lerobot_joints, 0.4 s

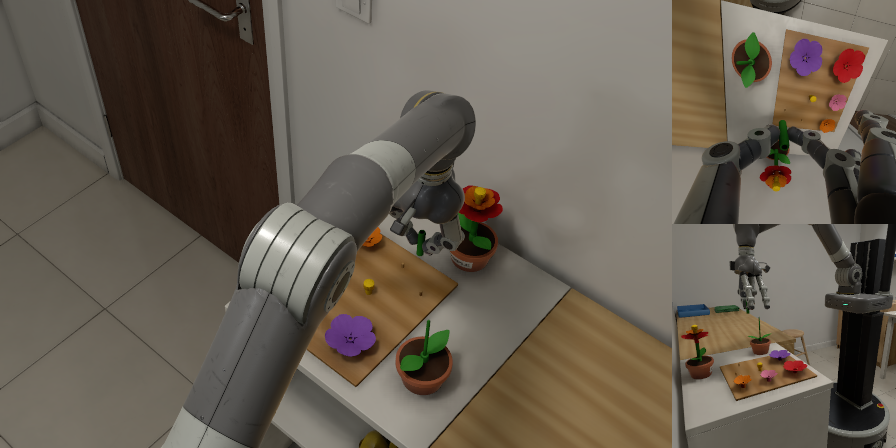R joints 4 35 14 78 -25 74 -104, 711 74 250, 8 8 -99, -4 100 7, 7, tips 0 -17 176, 30 100 174, 0 13 178, -30 100 174. Torso joints 757. Base. Camera -111 -392 1337, 52 41 -75, 61 -79 -1
{"j1.pos": 4.0, "j2.pos": 35.2, "j3.pos": 13.5, "j4.pos": 77.7, "j5.pos": -25.1, "j6.pos": 74.0, "j7.pos": -104.1, "grip.pos": 5, "thumb_x.pos": 0.0, "thumb_y.pos": -17.2, "thumb_z.pos": 175.8, "index_x.pos": 30.3, "index_y.pos": 100.3, "index_z.pos": 174.0, "middle_x.pos": 0.0, "middle_y.pos": 13.4, "middle_z.pos": 178.1, "ring_x.pos": -30.3, "ring_y.pos": 100.3, "ring_z.pos": 174.0, "t1.pos": 756.6, "forward.pos": 0.0, "left.pos": 0.0, "turn_left.pos": 0.0}

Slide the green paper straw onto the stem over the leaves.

{"j1.pos": 11.5, "j2.pos": 25.7, "j3.pos": 14.1, "j4.pos": 93.1, "j5.pos": -20.8, "j6.pos": 68.0, "j7.pos": -108.5, "grip.pos": 0, "thumb_x.pos": 0.0, "thumb_y.pos": -12.0, "thumb_z.pos": 174.1, "index_x.pos": 30.3, "index_y.pos": 100.2, "index_z.pos": 174.1, "middle_x.pos": 0.0, "middle_y.pos": 6.4, "middle_z.pos": 175.1, "ring_x.pos": -30.3, "ring_y.pos": 100.2, "ring_z.pos": 174.1, "t1.pos": 756.5, "forward.pos": 0.1, "left.pos": 0.0, "turn_left.pos": 0.0}
